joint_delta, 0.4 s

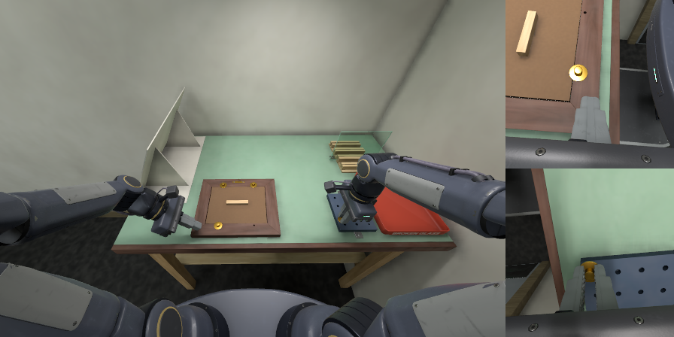R joints -24 4 -31 117 -21 59 -86, 348 -286 932, 0 1 -100, 100 0 0, 11. L joints 17 7 1 124 23 56 -119, 328 174 919, 1 -64 -77, -100 -1 0, 0. Torso joints 444. Base. Head 0 46. Camera 52 0 1459, 70 0 -72, 0 -100 0

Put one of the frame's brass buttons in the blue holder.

R575512453465515482370489 L500500500500499500501501 B500500500 E501500
